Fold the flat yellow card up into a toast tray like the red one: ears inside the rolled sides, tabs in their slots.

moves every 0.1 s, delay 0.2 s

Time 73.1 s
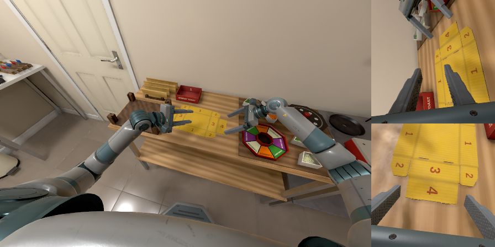C551 R563655367439577521533500594128e637611275 L507629360577543548486584448045e394642287

R493507500
R486515503
R483518504
R486515504
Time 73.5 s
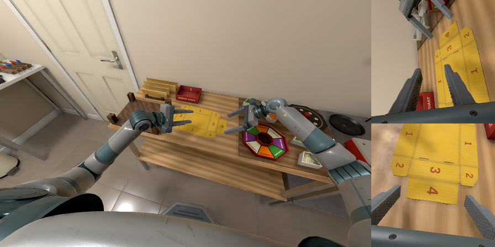C551 R562656368439577521533500594128e636613276 L507629360577543548486584448045e394642287

R491509502
R496504500
hold
hold
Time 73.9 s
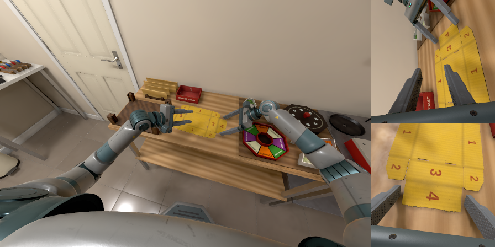C551 R558661369439577521533500594128e634615277 L507629360577543548486584448045e394642287

R499500499500500500488
hold
hold
R499501499
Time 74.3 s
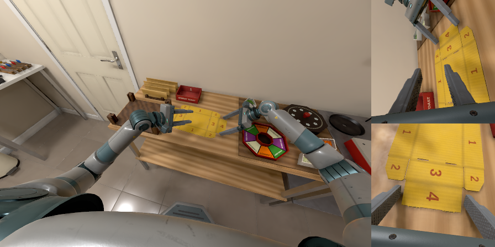C551 R558661369439577521533500594118e633615277 L507629360577543548486584448045e394642287

hold
R499501499500500500497
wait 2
R504493499494500502500
R509486498488499504500
R514480499483498505500
R515478500482497506500
R513479502482497506500
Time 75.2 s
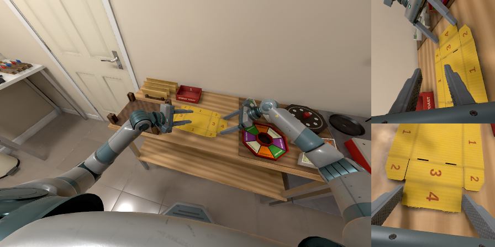C551 R560659369437576515532509594118e633612281 L507629360577543548486584448045e394642287

R511480503482497506500
R506480504481497506500
R504480506481497505500
R500481507481498505500
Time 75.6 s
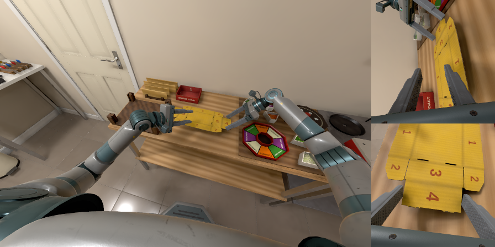C551 R564653370432573498528528592118e630608288 L507629360577543548486584448045e394642287

R499482508483499504500
R498488505488499503500
hold
R500497500
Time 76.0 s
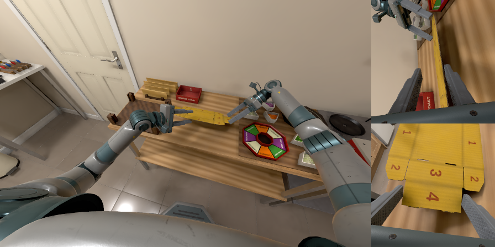C551 R565646372427565479523552583118e619601302 L507629360577543548486584448045e394642287

hold
hold
hold
hold
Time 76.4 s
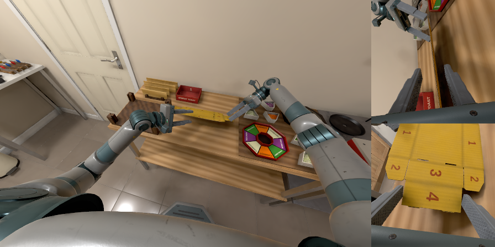C551 R565645373427564477522554581118e618600303 L507629359577543548486584448045e394642287

L516505504500500500487
L532511509500500500475
L538515512
L531513512500500500494
L519508509
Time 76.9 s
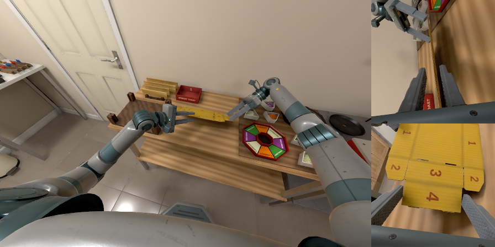C551 R565645373427564477522554581118e618600303 L514631362577542547486584448020e402645289

L510504505
L504502502
L501500500
hold
